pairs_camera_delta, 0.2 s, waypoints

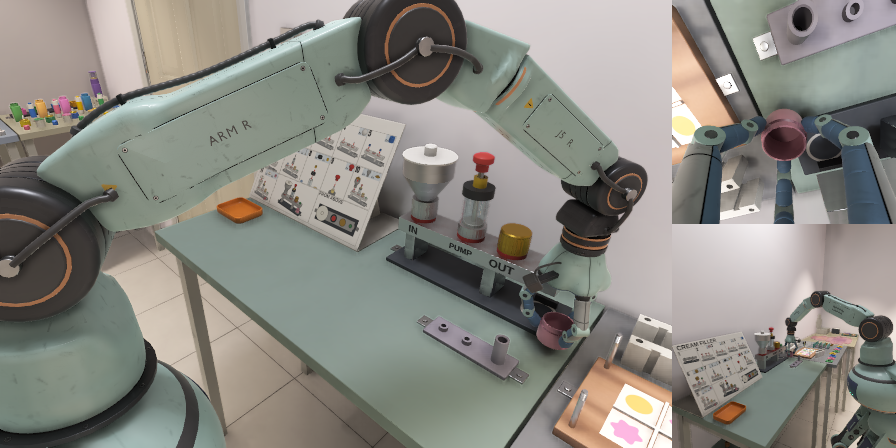R 356 163 685, 1 88 48, 7 -48 88, 45, tips 0 -31 146, 26 15 147, -27 16 146. Base. Camera 519, 0 -88 -48

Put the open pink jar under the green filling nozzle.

position x=+4 y=-7 z=+24 grip=-15 thumb thumb_x=+0 thumb_y=+8 thumb_z=-3 index index_x=-11 index_y=-6 index_z=-4 middle middle_x=+11 middle_y=-7 middle_z=-4 | base forward=+0 left=+0 turn_left=+0.0
